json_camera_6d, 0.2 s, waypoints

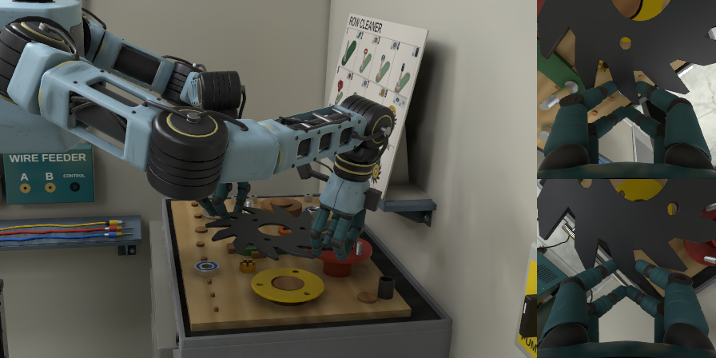R 104 115 1075, -18 91 38, 50 -24 83, 19, tips 19 -18 130, 19 17 131, -19 5 126, -19 -5 126. L -82 60 1201, 1 96 28, -50 24 -83, 19, tips 19 17 130, 19 -18 131, -19 -5 126, -19 5 126. Base. Camera 563, 4 -95 -30
{"right": {"position": [0.104, 0.115, 1.075], "rotation": [-0.845, -0.338, 0.414, 0.503, -0.243, 0.829], "gripper": 0.019, "thumb": [0.019, -0.018, 0.130], "index": [0.019, 0.017, 0.131], "middle": [-0.019, 0.005, 0.126], "ring": [-0.019, -0.005, 0.126]}, "left": {"position": [-0.082, 0.060, 1.201], "rotation": [0.863, 0.130, -0.487, -0.504, 0.243, -0.829], "gripper": 0.019, "thumb": [0.019, 0.017, 0.130], "index": [0.019, -0.018, 0.131], "middle": [-0.019, -0.005, 0.126], "ring": [-0.019, 0.005, 0.126]}, "base": [0.000, 0.000, 0.000]}

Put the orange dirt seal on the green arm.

{"right": {"position": [0.123, 0.153, 1.056], "rotation": [-0.863, -0.322, 0.389, 0.475, -0.254, 0.843], "gripper": 0.004, "thumb": [0.018, 0.007, 0.119], "index": [0.018, -0.019, 0.110], "middle": [-0.019, -0.014, 0.113], "ring": [-0.019, 0.014, 0.114]}, "left": {"position": [-0.083, 0.103, 1.162], "rotation": [0.883, 0.103, -0.458, -0.469, 0.249, -0.848], "gripper": 0.004, "thumb": [0.019, -0.005, 0.121], "index": [0.020, 0.018, 0.109], "middle": [-0.019, 0.015, 0.114], "ring": [-0.019, -0.015, 0.114]}, "base": [0.001, 0.000, -0.001]}
